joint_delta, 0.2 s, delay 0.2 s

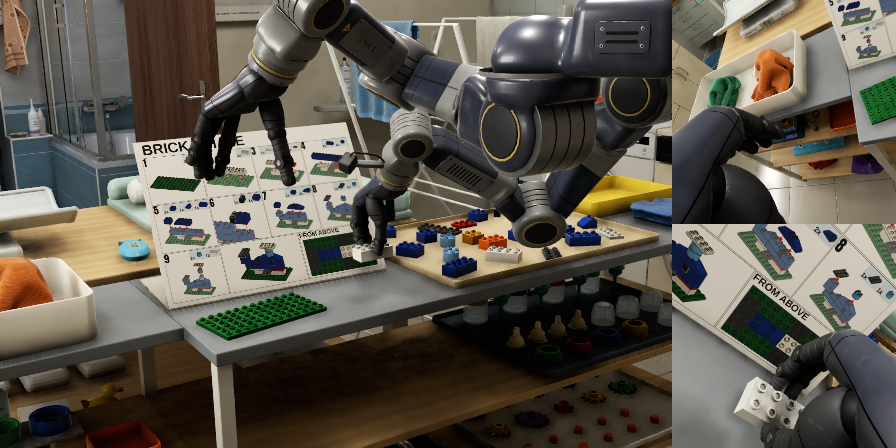R joints 11 43 -55 99 0 -112 68, 500 -85 80, -1 -1 -100, 88 -47 0, 26, tips 15 27 124, 24 68 125, 7 68 125, -10 43 56, -22 42 51. L joints -24 101 60 115 -74 -112 -83, 401 333 292, 0 0 -100, -100 0 0, 96, tips 15 12 123, 21 -106 124, 4 -106 125, -13 -107 122, -28 -104 102. Torso joints 580. Base. Camera -284 1100 487, 57 -78 -25, -81 -58 -3

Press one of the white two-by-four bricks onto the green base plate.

R354581519343542571536485t502524492i498489497m500489496r500500500l500500500 L501501499499499499500500
